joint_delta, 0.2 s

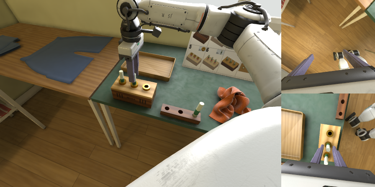R joints 95 40 -88 86 -87 95 5, 519 -225 937, 0 0 -100, -66 75 0, 38. L joints 107 64 -87 112 104 -104 50, 399 300 1013, 0 0 -100, 0 -100 0, 128. Torso joints 323. Base. Head -30 48. Camera 138 -40 1291, 58 -34 -74, -50 -87 0

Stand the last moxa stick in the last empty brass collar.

R519496509493513523499500 L500501500500500500500500 B500500500
